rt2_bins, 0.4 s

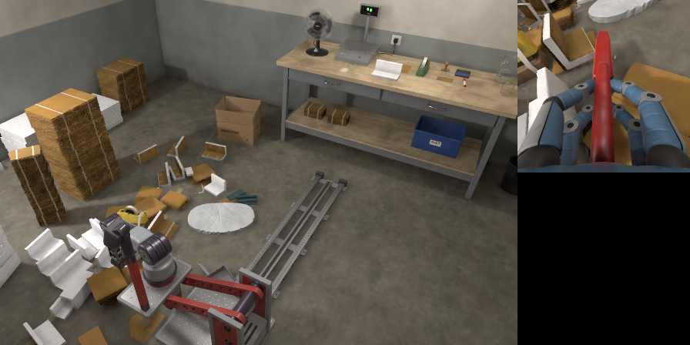R 771 -297 87, 3 -83 -56, -97 10 -20, 15, tips 19 -16 146, 18 15 146, -18 4 145, -18 -5 146. Base. Camera -799 861 2169, 39 -69 -61, -87 -50 0

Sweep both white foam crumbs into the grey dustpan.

0 128 131 133 126 131 136 255 128 128 128 128 128 128 128 128 128 128 128 128 128 128 128
